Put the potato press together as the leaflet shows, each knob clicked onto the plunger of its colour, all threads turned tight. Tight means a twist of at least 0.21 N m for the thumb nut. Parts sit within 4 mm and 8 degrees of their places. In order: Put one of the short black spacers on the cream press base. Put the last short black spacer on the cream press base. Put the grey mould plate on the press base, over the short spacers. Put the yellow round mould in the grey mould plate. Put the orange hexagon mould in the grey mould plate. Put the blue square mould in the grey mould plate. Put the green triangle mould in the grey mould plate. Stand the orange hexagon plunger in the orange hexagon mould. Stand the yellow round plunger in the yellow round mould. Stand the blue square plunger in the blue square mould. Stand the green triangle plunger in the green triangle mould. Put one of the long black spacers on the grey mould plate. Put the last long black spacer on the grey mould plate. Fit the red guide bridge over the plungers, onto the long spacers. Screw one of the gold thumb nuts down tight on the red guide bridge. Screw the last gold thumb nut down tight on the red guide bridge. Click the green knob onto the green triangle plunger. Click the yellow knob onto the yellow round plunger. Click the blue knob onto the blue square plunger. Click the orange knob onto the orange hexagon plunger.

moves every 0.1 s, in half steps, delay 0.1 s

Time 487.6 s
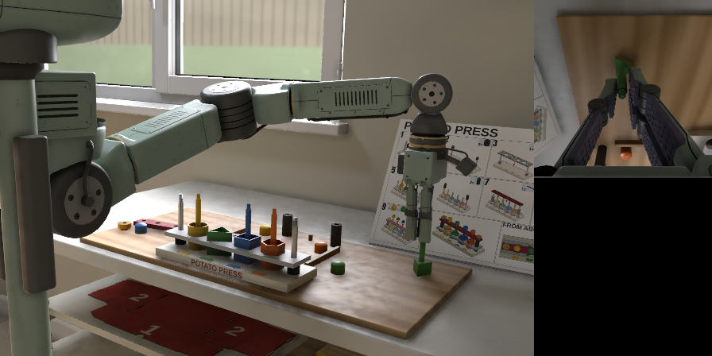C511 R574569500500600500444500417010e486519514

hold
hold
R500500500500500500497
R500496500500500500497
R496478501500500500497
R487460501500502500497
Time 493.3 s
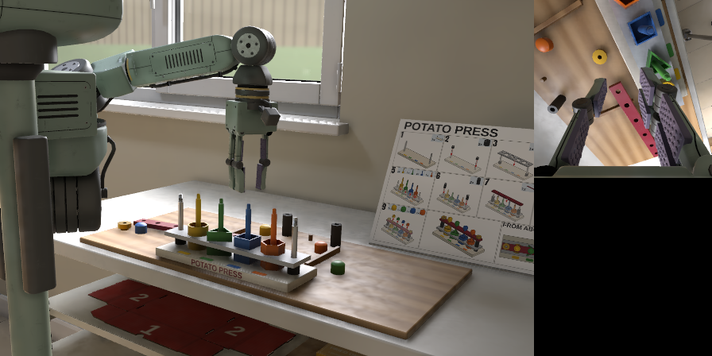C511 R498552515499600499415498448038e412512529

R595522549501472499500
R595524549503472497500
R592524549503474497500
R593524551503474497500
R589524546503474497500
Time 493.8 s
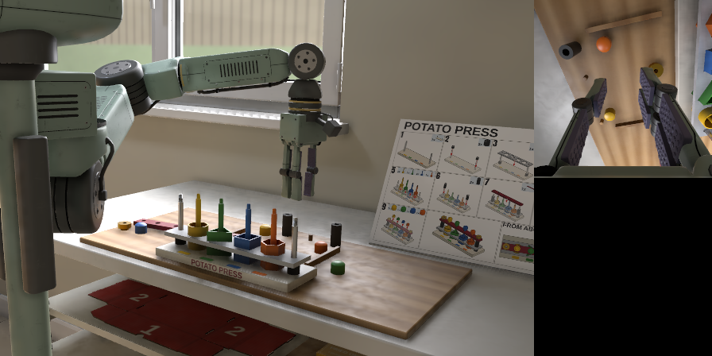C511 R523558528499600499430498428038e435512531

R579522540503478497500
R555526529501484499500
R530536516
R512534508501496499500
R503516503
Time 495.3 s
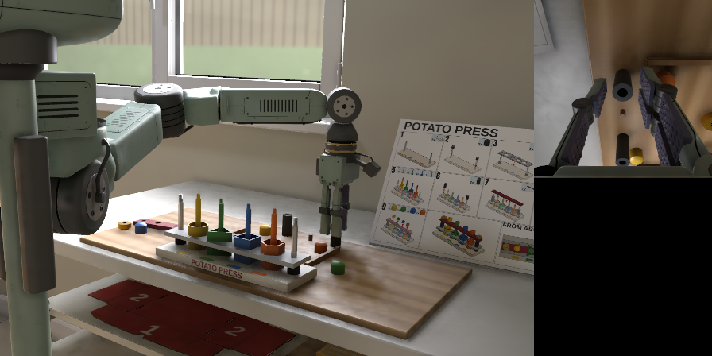C511 R541579537500600500444501417038e450522532

hold
R500500500500500500475
hold
hold
hold
hold
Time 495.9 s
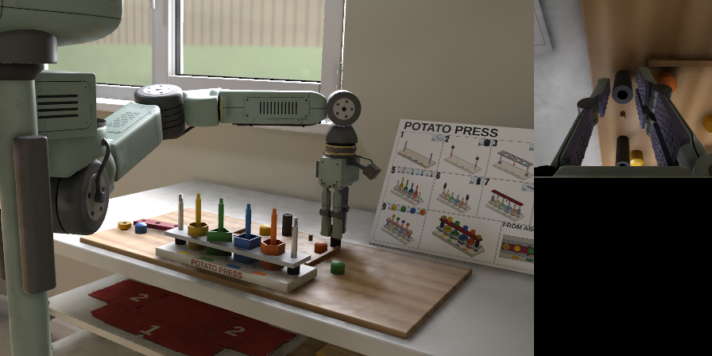C511 R541579537500600500444501417022e450522532

hold
hold
hold
R500488500500500500490
R500468500
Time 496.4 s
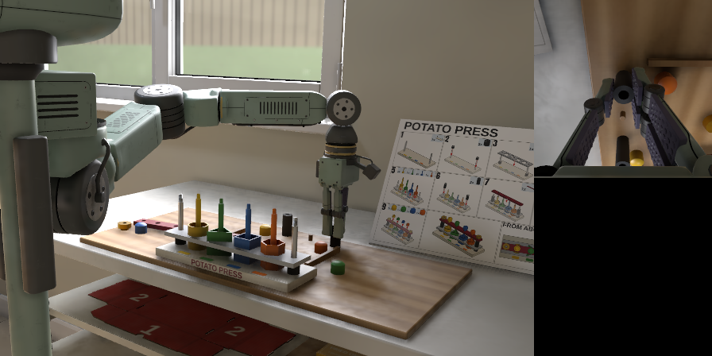C511 R541579537500600500444501417019e450522532

R496454490
R489450472
R479450452500498500500
R470452433499494501500
R465454422499494501500
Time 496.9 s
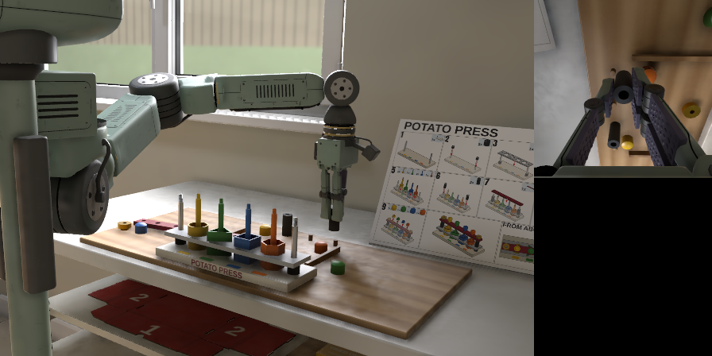C511 R539568531501600501444501417019e448516531

R462454416499494501500
R460454413499494501500e476476494
R461454411499494501500e483490499
R461454414499494501500e488486495
R462456416499494501500
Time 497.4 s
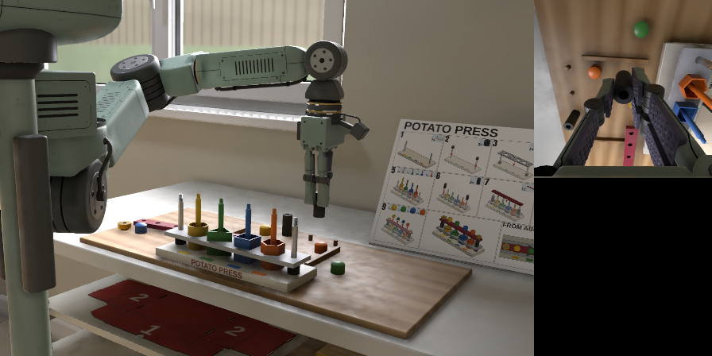C511 R528555509501600501449501414019e441509529

R462456416499494501500e496484493
R464456417497494500500e506498497
R470466430e507496496
R477482448499496501500
R486502467
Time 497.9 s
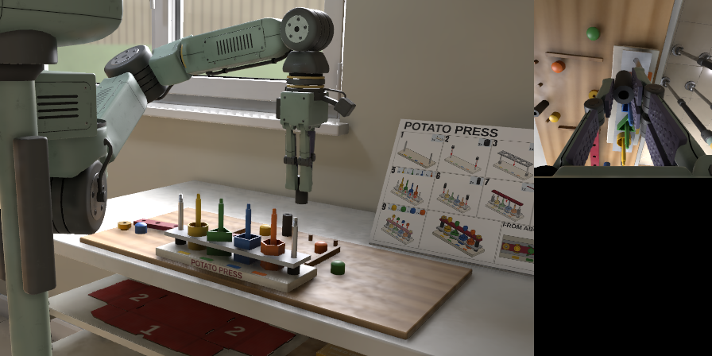C511 R518544486501600501454501411019e440504527

R494522484
R499528496
hold
R500504500
hold
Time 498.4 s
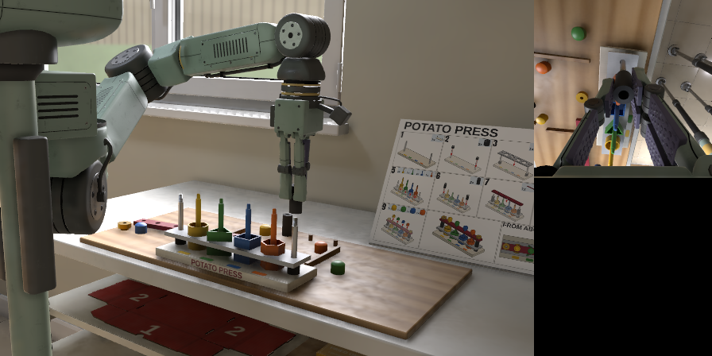C511 R517548483500600500455500411019e440505528

hold
R501506501
R501514501
R501520501
R500520500
R500522500
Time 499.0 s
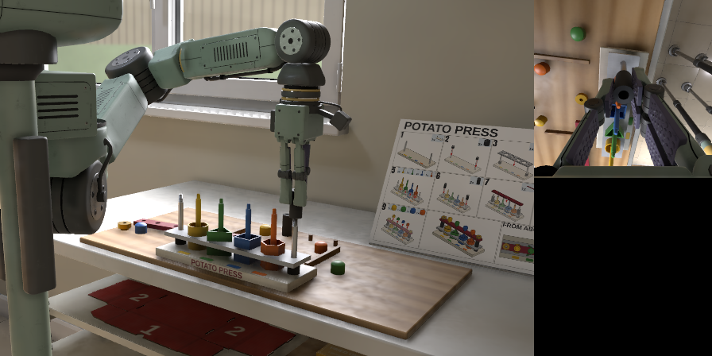C511 R517550483500600500455501411019e440506528

R500526500
R500540500
R500552500
R500552500
R500542500
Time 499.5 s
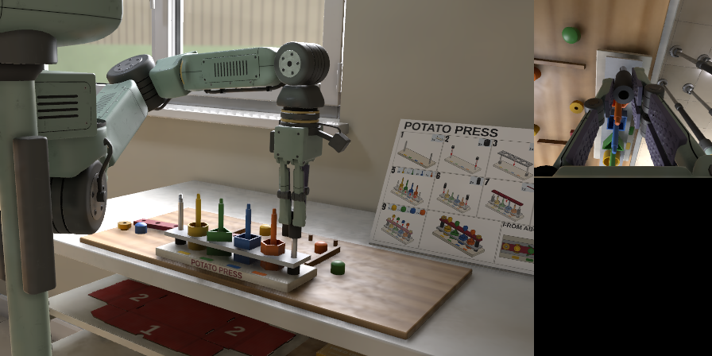C511 R517562483500600500455500411019e440511530

R500530500
R499520501
R500510500
hold
R500500500
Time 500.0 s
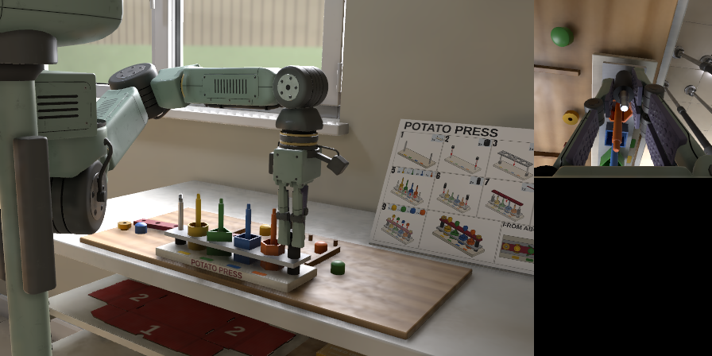C511 R517568483500600500455500411019e440513531

hold
R500500500500500500513
hold
hold
hold
hold
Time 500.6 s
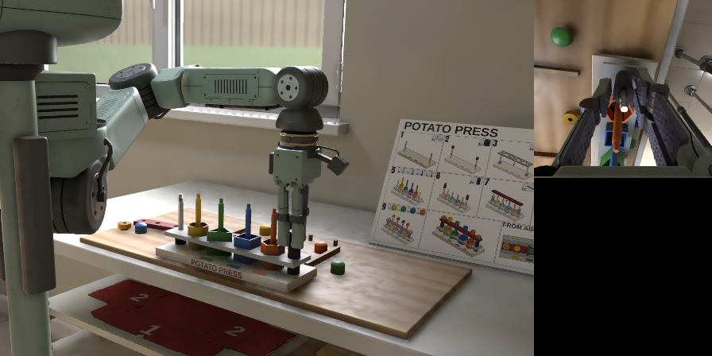C511 R517568483500600500455500411030e440513531

hold
R500496500
R500478500
R500458500
R500440500
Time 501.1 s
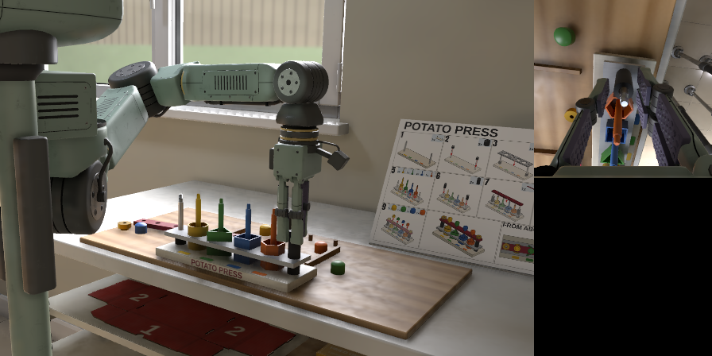C511 R517564483501600500455501411032e440512531

R500432506
R499446523
R500464545500500500506
R499486574
R499500595
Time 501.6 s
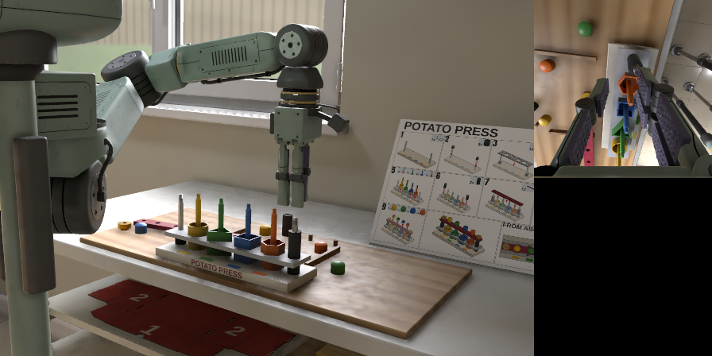C511 R517551490501600500454501411035e438508529

R498512603
R500518605
R500522605
R500522605
R498522606
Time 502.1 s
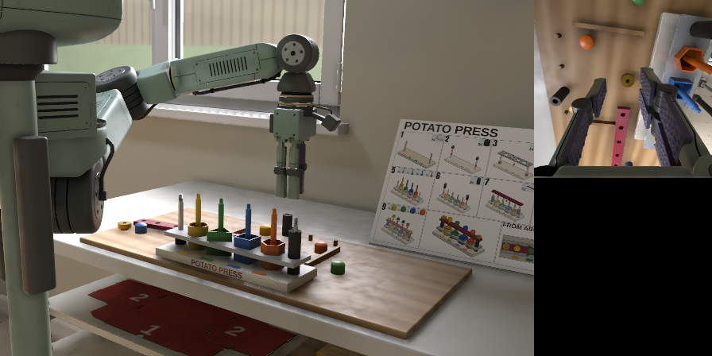C511 R517555518501600500454500411038e430515532

R498522606
R498522603501500501500
R500522599
R501522591e504496499
R500522572e503488497
